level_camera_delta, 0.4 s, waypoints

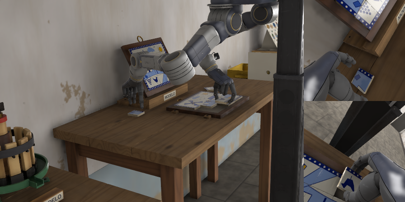R 295 469 1624, -2 100 3, 79 3 -61, 49, tips 15 12 124, 23 76 125, 6 77 125, -11 43 56, -22 42 51. L -91 468 1622, 2 100 -2, 45 -3 -89, 85, tips 15 3 125, 24 -97 126, 6 -97 126, -10 -40 66, -21 -39 60. Base. Camera 522, -1 27 96, 100 5 0

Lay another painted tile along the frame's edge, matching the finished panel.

R499510485497494497485t501526496i500487498m499489497r500500500l501499501 L493510506503491502501t500500500i500499500m500500500r500500500l500500500 B500500500
